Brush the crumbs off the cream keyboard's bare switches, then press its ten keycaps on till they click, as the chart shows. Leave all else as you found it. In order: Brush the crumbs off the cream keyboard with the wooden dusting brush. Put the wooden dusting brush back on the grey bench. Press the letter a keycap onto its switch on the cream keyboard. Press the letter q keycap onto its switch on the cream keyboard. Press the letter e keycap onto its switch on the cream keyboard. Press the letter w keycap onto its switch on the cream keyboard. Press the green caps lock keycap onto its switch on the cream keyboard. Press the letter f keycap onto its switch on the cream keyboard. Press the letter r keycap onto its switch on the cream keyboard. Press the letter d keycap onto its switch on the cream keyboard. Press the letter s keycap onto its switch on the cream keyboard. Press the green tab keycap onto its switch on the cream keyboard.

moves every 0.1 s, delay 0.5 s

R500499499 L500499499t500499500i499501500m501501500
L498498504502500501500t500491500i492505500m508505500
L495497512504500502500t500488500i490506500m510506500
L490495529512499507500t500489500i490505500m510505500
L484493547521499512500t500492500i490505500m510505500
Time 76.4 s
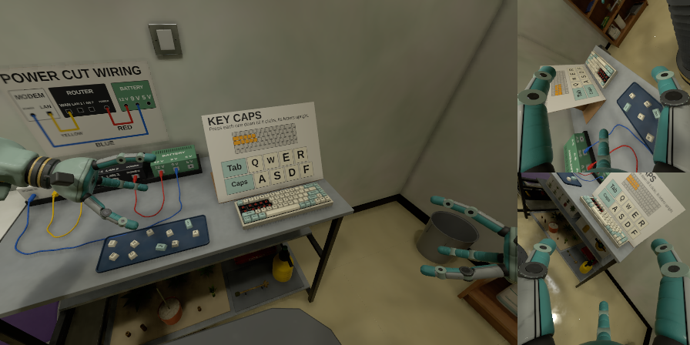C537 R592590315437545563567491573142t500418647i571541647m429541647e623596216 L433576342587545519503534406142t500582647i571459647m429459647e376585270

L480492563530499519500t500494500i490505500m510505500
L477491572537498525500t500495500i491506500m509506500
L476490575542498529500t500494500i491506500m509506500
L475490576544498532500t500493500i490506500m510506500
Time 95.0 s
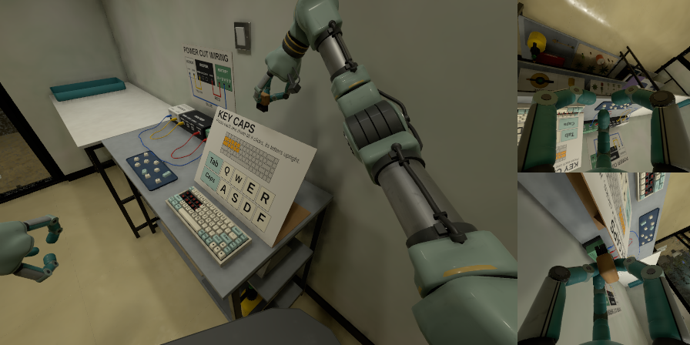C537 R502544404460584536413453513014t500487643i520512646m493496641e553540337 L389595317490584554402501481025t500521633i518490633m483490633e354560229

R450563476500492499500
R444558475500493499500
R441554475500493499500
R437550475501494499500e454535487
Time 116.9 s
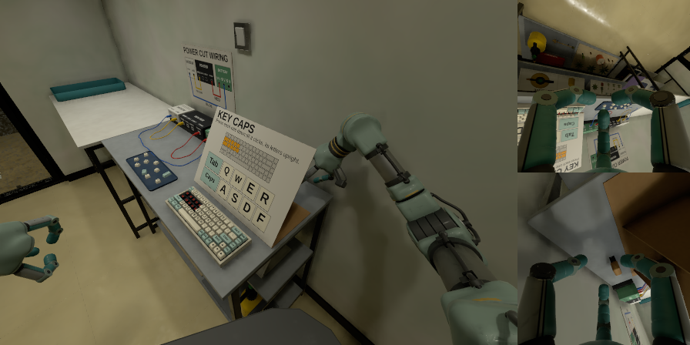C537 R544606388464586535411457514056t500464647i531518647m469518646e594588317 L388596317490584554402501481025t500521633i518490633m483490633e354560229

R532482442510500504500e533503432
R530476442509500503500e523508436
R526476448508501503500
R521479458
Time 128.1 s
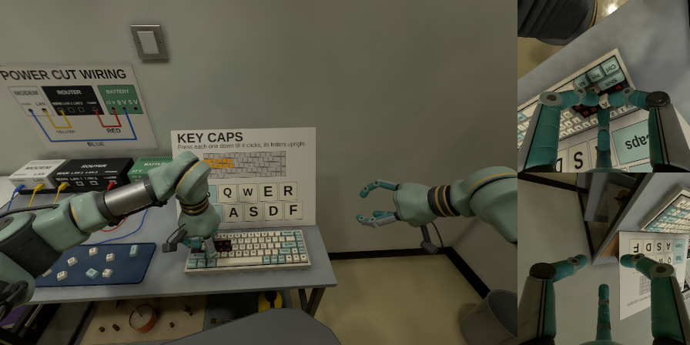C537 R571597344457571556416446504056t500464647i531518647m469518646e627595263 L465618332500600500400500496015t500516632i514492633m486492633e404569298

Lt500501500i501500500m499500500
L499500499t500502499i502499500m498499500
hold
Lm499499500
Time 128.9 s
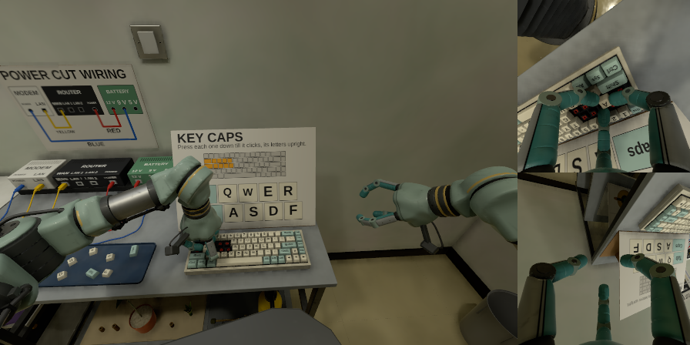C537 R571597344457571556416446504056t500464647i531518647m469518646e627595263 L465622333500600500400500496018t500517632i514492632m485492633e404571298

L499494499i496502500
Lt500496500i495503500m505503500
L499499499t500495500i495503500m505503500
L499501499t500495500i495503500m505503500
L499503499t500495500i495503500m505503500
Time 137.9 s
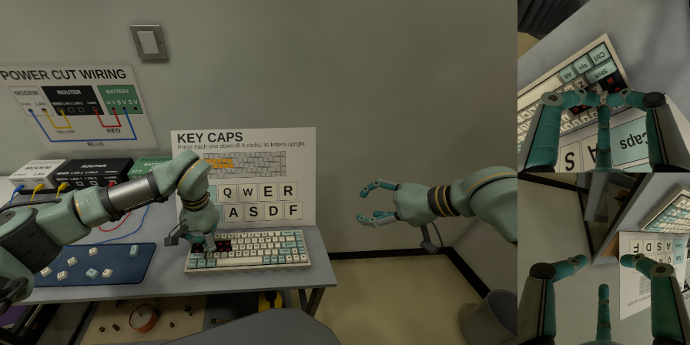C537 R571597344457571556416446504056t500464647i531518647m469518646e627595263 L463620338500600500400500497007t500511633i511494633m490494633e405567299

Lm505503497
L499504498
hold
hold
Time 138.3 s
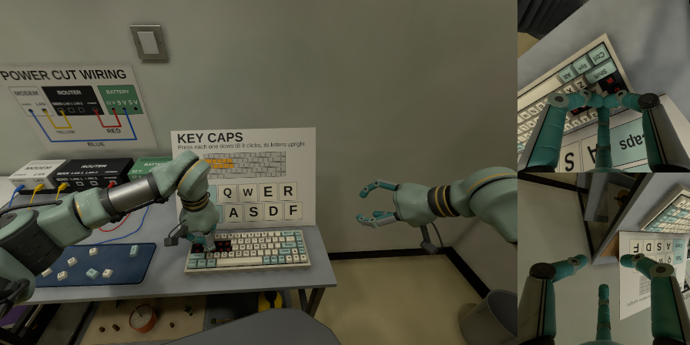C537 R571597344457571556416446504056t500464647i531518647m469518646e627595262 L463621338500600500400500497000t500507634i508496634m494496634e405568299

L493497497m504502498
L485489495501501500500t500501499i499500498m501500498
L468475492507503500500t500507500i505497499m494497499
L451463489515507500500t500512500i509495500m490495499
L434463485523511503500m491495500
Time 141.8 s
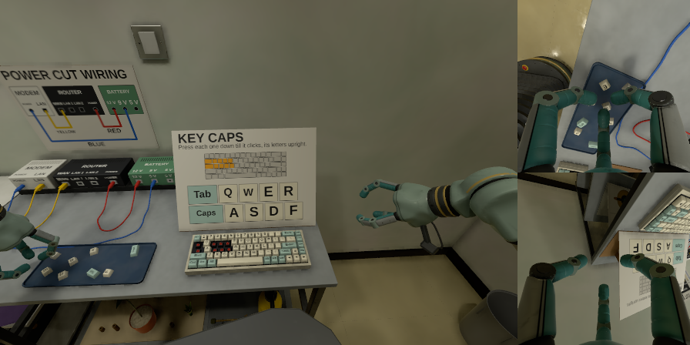C537 R571597344457571556416446504056t500464647i531518647m469518646e627596263 L365615322500600500418500557022t500519633i517490633m484491633e359553252

L500527499
L500516499
L500508499
hold
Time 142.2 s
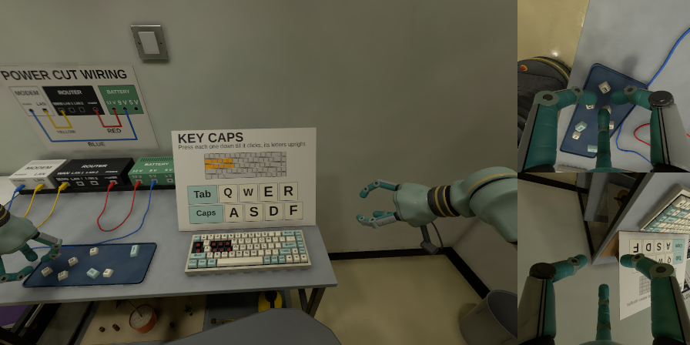C537 R571597344457571556416446504056t500464647i531518647m469518646e627596263 L365621323500600500418500557022t500519633i517490633m484491633e359555253

Lt500495500i496503500m504502500
Lt500494500i495503500
Lm504502500
Lt500500499i499501499m500500499
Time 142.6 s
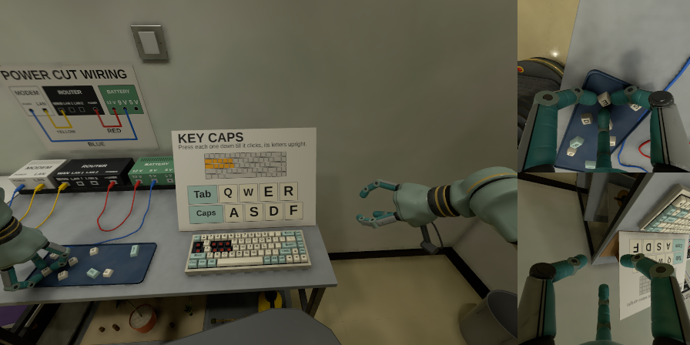C537 R571597344457571556416446504056t500464647i531518647m469518646e627596263 L365628323500600500418500557022t500519633i517490633m484491633e360559253

Lt500499498i497502497m503502498
hold
hold
hold
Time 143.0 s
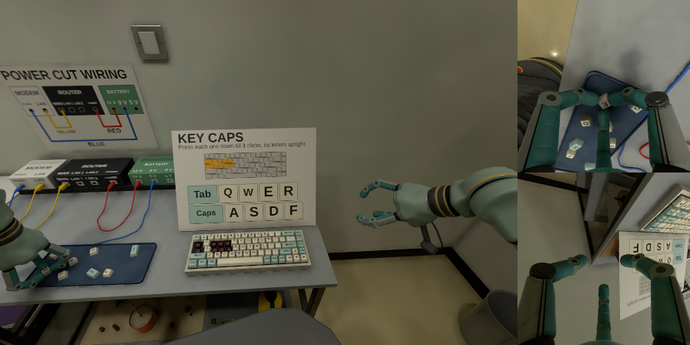C537 R571597344457571556416446504056t500464647i531518647m469518646e627596263 L365628323500600500418500557016t500515633i514492633m486492633e360559253

L503491499
L507481500
L517465502500497500500
L529454504500495500500
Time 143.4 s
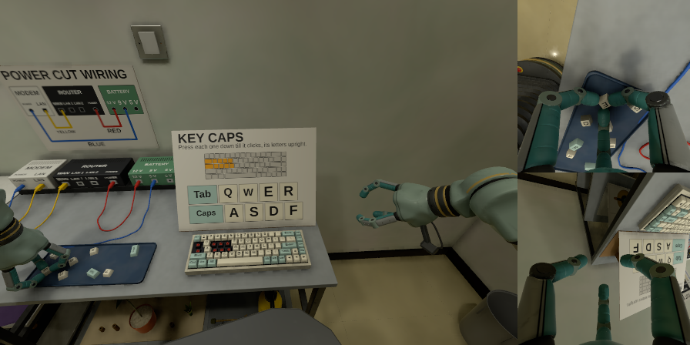C537 R571597344457571556416446504056t500464647i531518647m469518646e627596263 L365628323500600500418500557016t500516632i514492633m486492633e360559253

L547453507500492500500
L562462509500490500500
L573476511500488500500
L578488512500487499500
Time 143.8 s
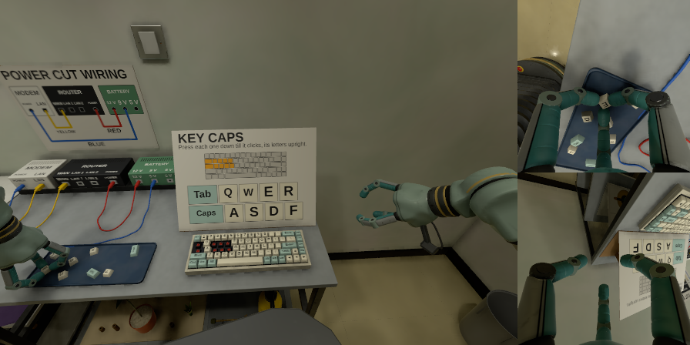C537 R571597344457571556416446504056t500464647i531518647m469518646e627596263 L366624323500600500418500557016t500516632i514493633m486492633e360557253

L581494512500486499500
L582498512500485499500
L582499512500484500500
L582499512500483500500
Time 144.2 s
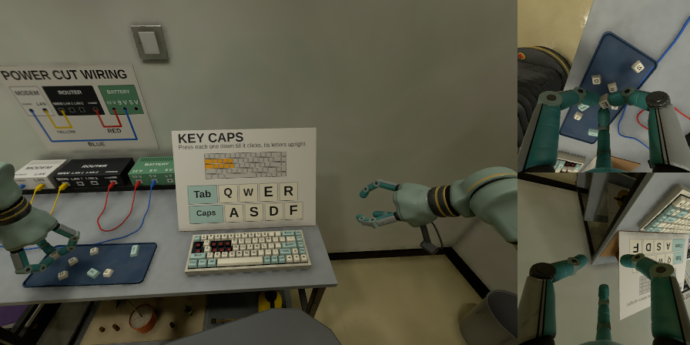C537 R571597344457571556416446504056t500464647i531518647m469518646e627596263 L382612325499600500413499549016t500516632i514493633m486492633e361553258

L582499512500483500500
L582499512500484499500
L582499512500484499500
L582499512500485499500
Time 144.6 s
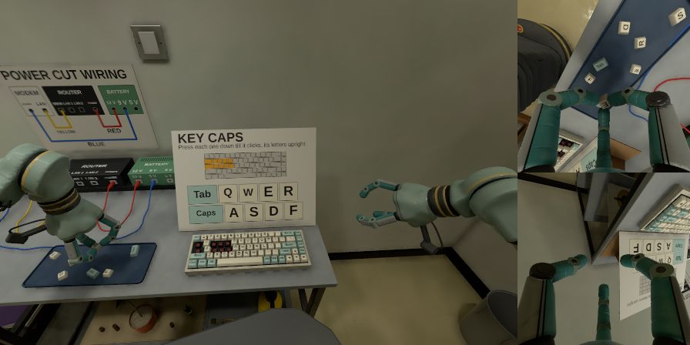C537 R571597344457571556416446504056t500464647i531518647m469518646e627596263 L407611329500600500406500535016t500516632i514493633m486492633e369554270

L581500512500485499500
L581504511500487500500
L578511511500488500500
L572517510501490500500
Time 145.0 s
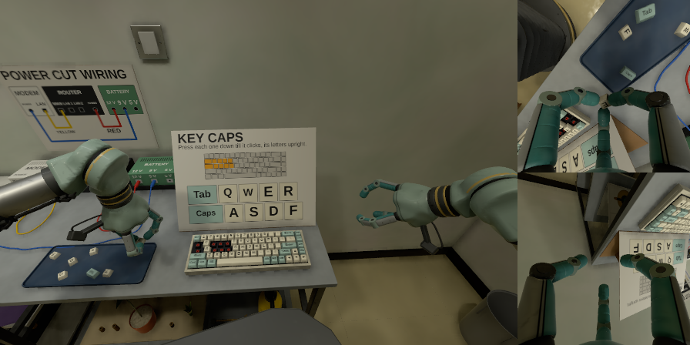C537 R571597344457571556416446504056t500464647i531518647m469518646e627596262 L432611332500600500402500518016t500516632i514493633m486492633e381557284

L557519508501493499500
L541517505
L523511502501498499500
hold
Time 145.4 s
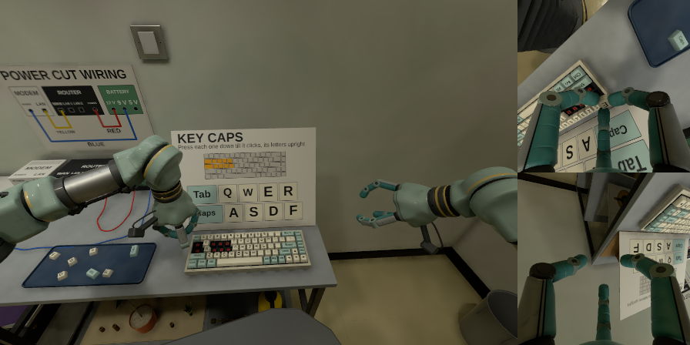C537 R571597344457571556416446504056t500464647i531518647m469518646e627595262 L457612336500600499400500503016t500516632i514493633m486492633e399560297

hold
hold
L500499499500500500500
Lt500499500i497500499m503502498
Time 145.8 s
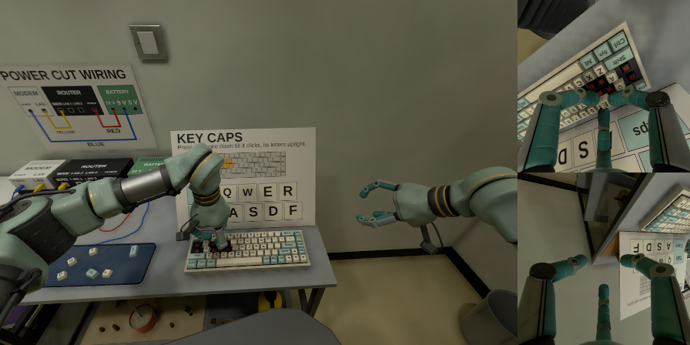C537 R570597344457571556416446504056t500464647i531518647m469518646e627595262 L472618338500600500400500497016t500516632i514493633m486492633e412565302

hold
hold
L499501499
L499504499
L499506499
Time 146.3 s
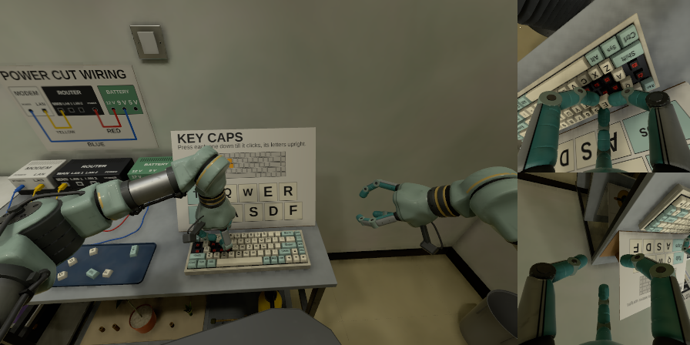C537 R570597344457571556416446504056t500464647i531518647m469518646e627595262 L474618338500600500400500497016t500516632i514492633m486492633e413565303

L499507499
L499506499
L499505499i498501499m502501498
Lt500499500i499500500m501500500
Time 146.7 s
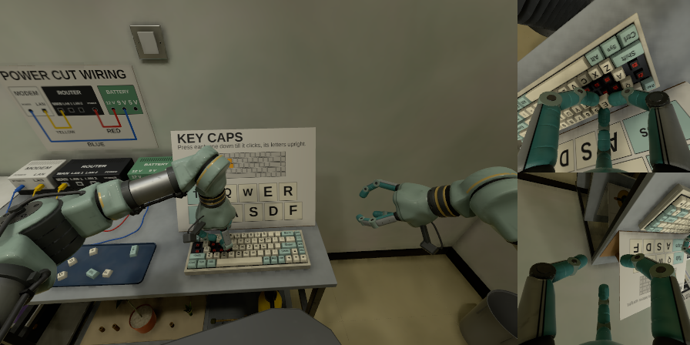C537 R570597344457571556416446504056t500464647i531518647m469518646e627595262 L474619338500600500400500497016t500516633i513492633m486493633e413565303

Lt500501500i501500500m499500500
Lt500503500i502499500m498499500
L499499498
Lt500501500
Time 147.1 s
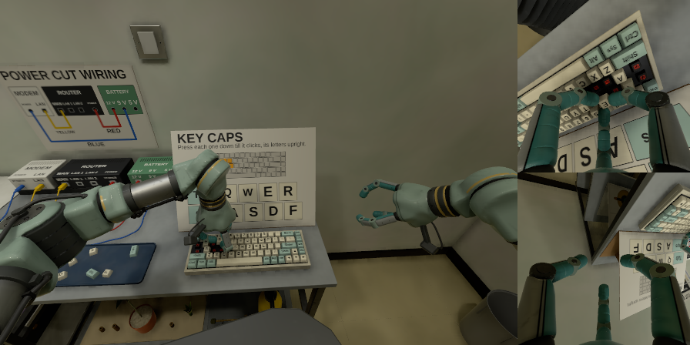C537 R570597344457571556416446504056t500464647i531518647m469518646e627595262 L473621338500600500400500497015t500516633i513492633m486493633e413567303

hold
L499496499
L499494499t500495500i496502500m503501501
L499493499t500494500i495503500m504502501
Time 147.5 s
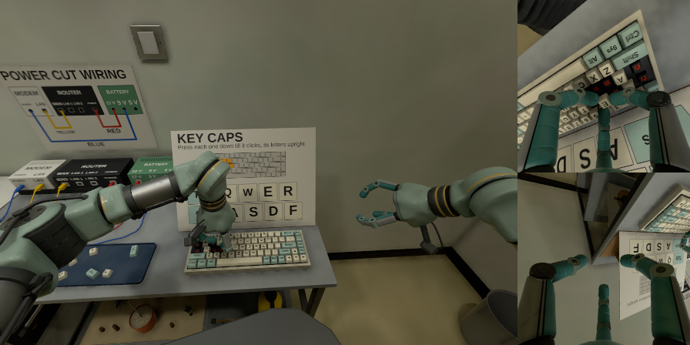C537 R570597344457571556416446504056t500464647i531518647m469518646e627595262 L473622338500600500400500497018t500518633i515492633m485492632e413567302

L498494499t500495500m505502500
L498497499t500495499i495503499m505503499
Lt500495499i495503499m505503499
L499501499t500495500i495503500m505503500
L499503499t500496500i496503500m504502500
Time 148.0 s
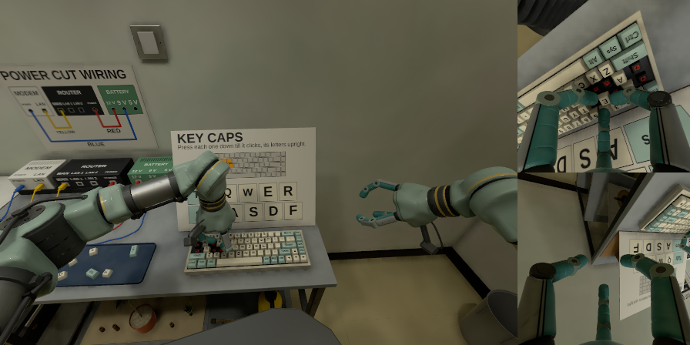C537 R570597344457571556416446504056t500464647i531518647m469518646e627595262 L473621338500600500400500497016t500515633i514492633m486492633e412567302

L499505499t500496500i496502500m504502500
L499506499t500498498i496502497m503502497
Lt500497498m504502497
Li496503497
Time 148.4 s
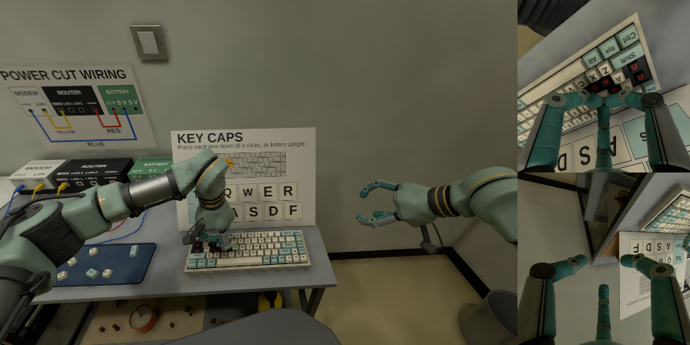C537 R570597344457571556416446504056t500464647i531518647m469518646e627595262 L473620338500600500400500497002t500509632i508495633m492495633e412566302

L499503499
hold
hold
L493496498t500499499i497502498m503502498
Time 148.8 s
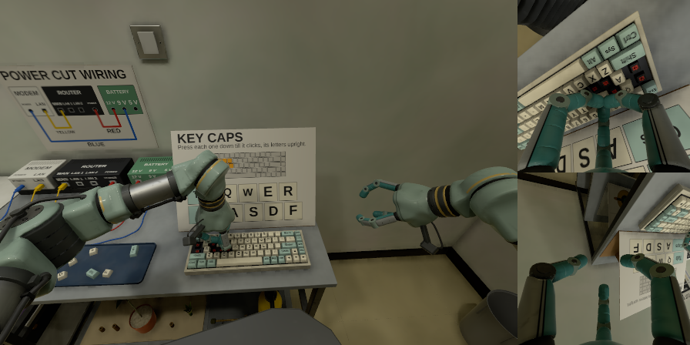C537 R570597344457571556416446504056t500464647i531518647m469518646e627595263 L473622338500600500400500497000t500507633i506496633m493496633e412567302

L485487498501502500500t500504500i502499499m498499499
L467474497509508500500t500510500i508495500m492496500
L450463495518515500500t500511500i510494500m491494500
L431465493528523503500
L419473491533529508500
L412483491531534515500m498499500
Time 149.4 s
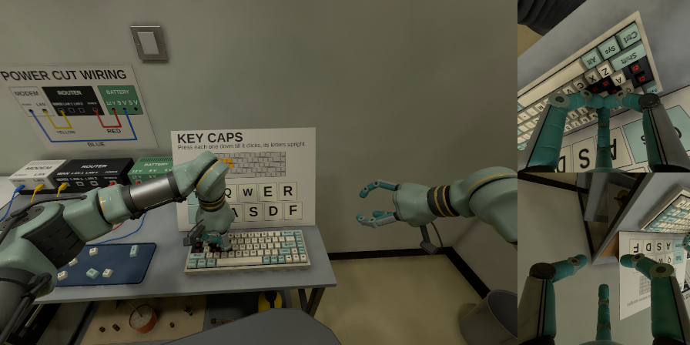C537 R570597344457571556416446504056t500464647i531518647m469518646e627595263 L472621338500600500400500497000t500508633i507496633m493496633e411567302

L410491491525537521500
L409495493511538524500
L409497494498538524500
L410499495483536519500
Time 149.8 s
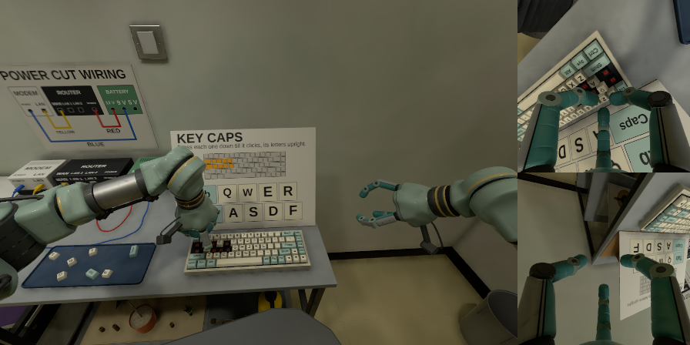C537 R570597344457571556416446504056t500464647i531518647m469518646e627595262 L457612338501598519401499512021t500519633i516491633m484491633e391561292

L412501497473535513500e483469474
L414506498468533505500e493473488
L416511499467530498500
L429513498473524495500
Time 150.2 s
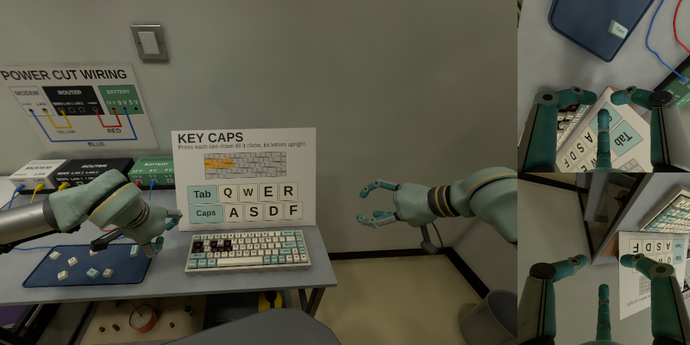C537 R571597344457571556416446504056t500464647i531518647m469518646e627596263 L430609338495590543415473546023t500519633i517490633m483490633e371556274

L446511498482517495500
L467507498490510497500
hold
hold
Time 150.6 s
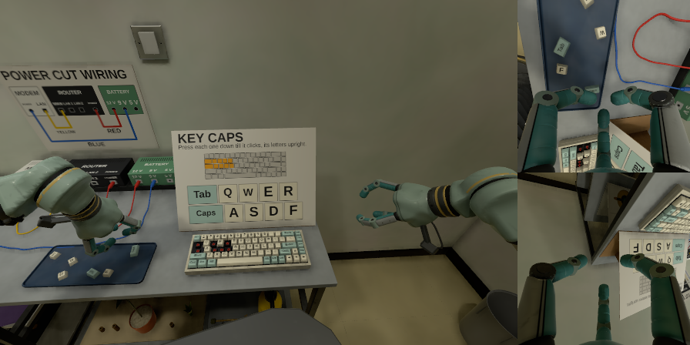C537 R571597344457571556416446504056t500464647i531518647m469518646e627595263 L403611337493598520442479579023t500519633i517490633m483490633e367547267

L498499499500501500500
hold
L500499499
hold
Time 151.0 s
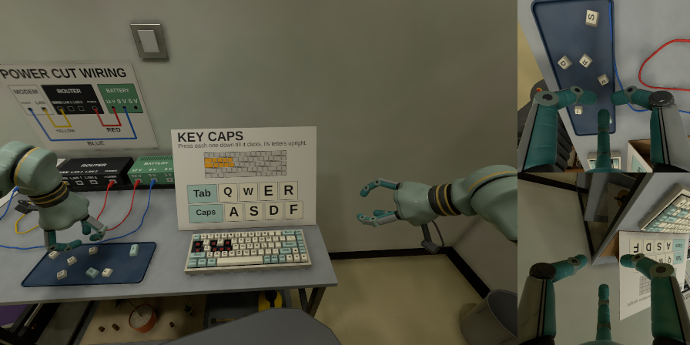C537 R571596344457571556416446504056t500464647i531518647m469518646e628595263 L386614336500600501457499590023t500519633i517490633m483490633e368546268

L500503499
L500509499
L500520499
L500530499
L500532499
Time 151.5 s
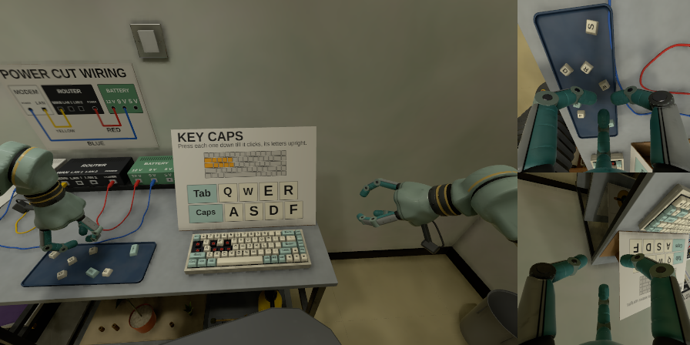C537 R571596344457571556416446504056t500464647i531518647m469518646e628595263 L386614336500600500458500591023t500519633i517490633m483490633e368546268

L500527499t500498500i498501500m502501500
L500518499t500498499i497502498m503502498
L501510498t500499500i499501500m501501500
L501504497
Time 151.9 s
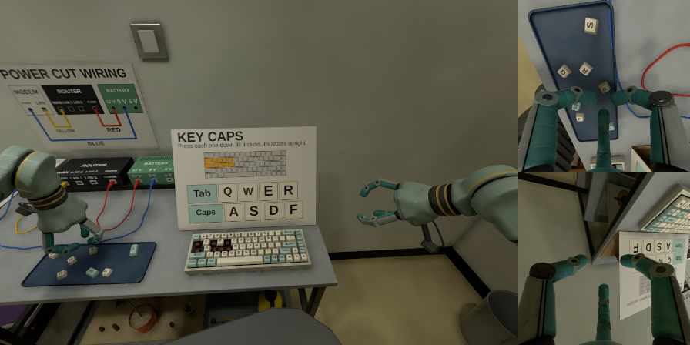C537 R571596344457571556416446504056t500464647i531518647m469518646e628595263 L385618336500600500458500591023t500519633i517490633m483490633e368547269

L501502497m500500501
L500501498
hold
hold
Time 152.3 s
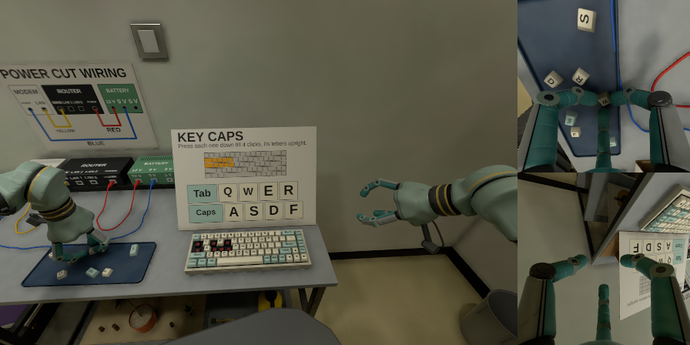C537 R571596344457571556416446504056t500464647i531518647m469518646e628595263 L386626336500600500458500591019t500518632i515491632m485491632e368553269

Lt500495500i495503500m505503500
hold
Lt500495500i495503499
Lt500499499i497502498m503501498
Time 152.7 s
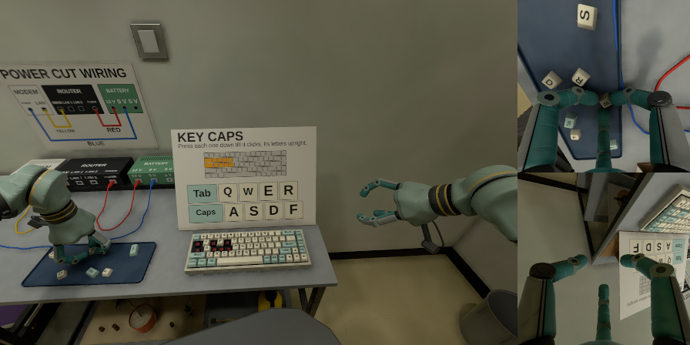C537 R571596344457571556416446504056t500464647i531518647m469518646e628595263 L386627336500600500458500591019t500518632i515491633m485491633e368553269

Lt500499498i497502497m503502497
hold
hold
hold
L502491499
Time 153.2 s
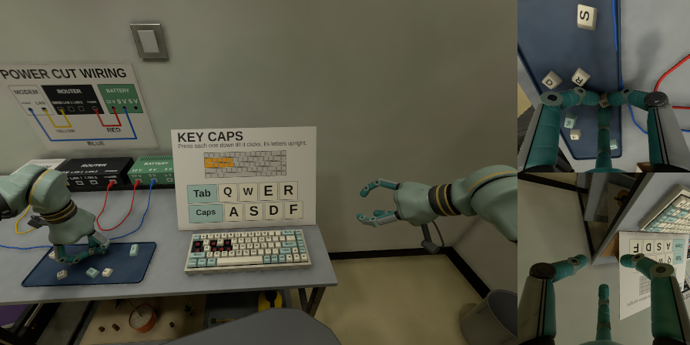C537 R571596344457571556416446504056t500464647i531518647m469518646e628595263 L386627336500600500458500591015t500515634i514492634m487492634e368553269

L505482499500499500500
L515466500500494500500
L528455500500488500500
L546455501500481500500
L561464502500475500500
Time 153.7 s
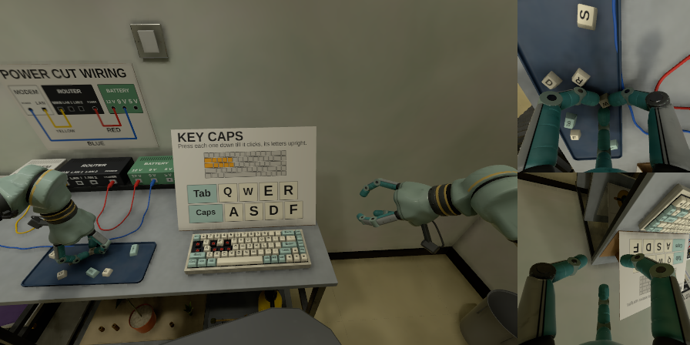C537 R571596344457571556416446504056t500464647i531518647m469518646e628595263 L386627336500600500458500591015t500516633i514492633m487493633e368553269

L573478502500470500500
L578489503500466500500
L580496502500464500500
L581498502500462499500
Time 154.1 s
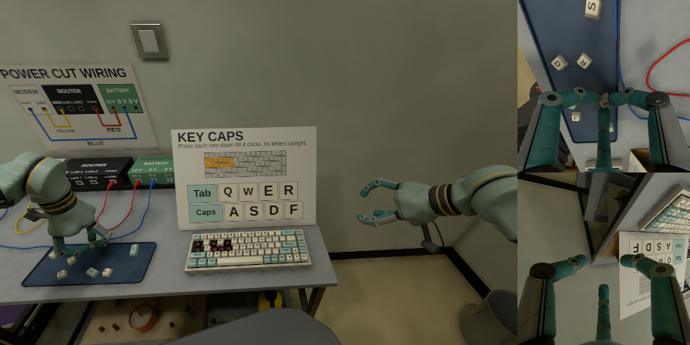C537 R571596344457571556416446504056t500464647i531518647m469518646e628595263 L393616336500600500450500586015t500516633i514492633m487493633e369548270

L581499502500462499500
L581499502500462499500
L581500502500463500500
L581502502500465500500
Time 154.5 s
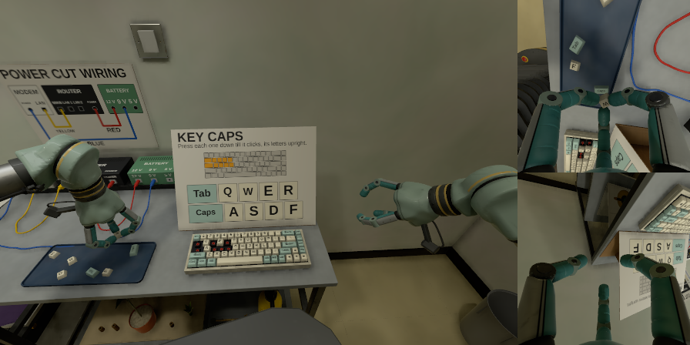C537 R571596344457571556416446504056t500464647i531518647m469518646e628595263 L415611337499600500424499565015t500516633i514492633m487493633e376547279

L578508502500469500500
L572514502500474499500
L557517501500482499500
L540516500501489499500
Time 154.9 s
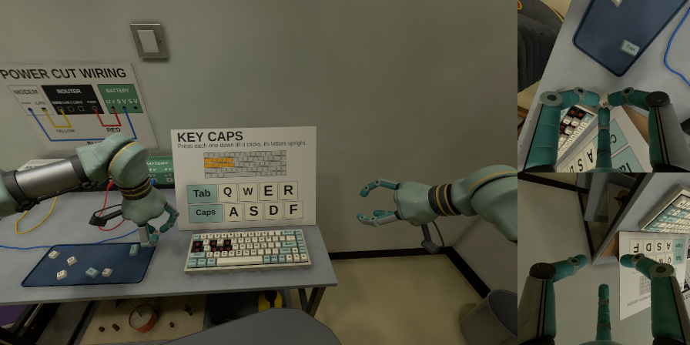C537 R571596344457571556416446504056t500464647i531518647m469518646e627595263 L440611337500600500405500531015t500516633i514492633m487493633e388550290

L522511499
L510506499
hold
hold
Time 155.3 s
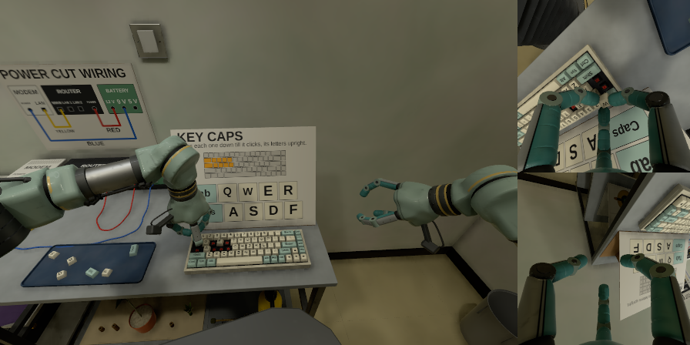C537 R571596344457571556416446504056t500464647i531518647m469518646e627595263 L463614338500600499400500501015t500516633i514492633m487493633e403555300

hold
L500501499
L501504499
L500507499
